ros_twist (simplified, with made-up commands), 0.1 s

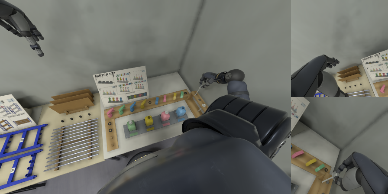R 306 -617 280, 5 -2 -100, 95 -32 5, 1, tips 15 35 124, 16 56 125, 7 45 63, -10 41 57, -22 42 51. L 602 94 636, 0 0 -100, -100 0 0, 96, tips 15 12 123, 21 -106 124, 4 -106 125, -13 -107 122, -28 -104 102. Base. Head -31 56. Camera 111 -38 829, 48 -29 -83, -52 -85 0

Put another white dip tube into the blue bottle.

right_twist: {linear: {x: -0.049, y: 0.226, z: 0.009}, angular: {x: 0.02, y: -0.02, z: 0.10}}
right_gripper: {position: 0.000}
right_thumb: {thumb_x: 0.000, thumb_y: 0.000, thumb_z: 0.000}
right_index: {index_x: 0.000, index_y: 0.000, index_z: 0.000}
right_middle: {middle_x: 0.000, middle_y: 0.000, middle_z: 0.000}
right_ring: {ring_x: 0.000, ring_y: 0.000, ring_z: 0.000}
right_little: {little_x: 0.000, little_y: 0.000, little_z: 0.000}
left_twist: {linear: {x: 0.000, y: 0.000, z: 0.000}, angular: {x: 0.00, y: 0.00, z: 0.00}}
left_gripper: {position: 0.096}
left_thumb: {thumb_x: 0.000, thumb_y: 0.000, thumb_z: 0.000}
left_index: {index_x: 0.000, index_y: 0.000, index_z: 0.000}
left_middle: {middle_x: 0.000, middle_y: 0.000, middle_z: 0.000}
left_ring: {ring_x: 0.000, ring_y: 0.000, ring_z: 0.000}
left_little: {little_x: 0.000, little_y: 0.000, little_z: 0.000}
cmd_vel: {linear: {x: 0.000, y: 0.000}, angular: {z: 0.00}}
head: {pan: 0.00, tilt: 0.00}
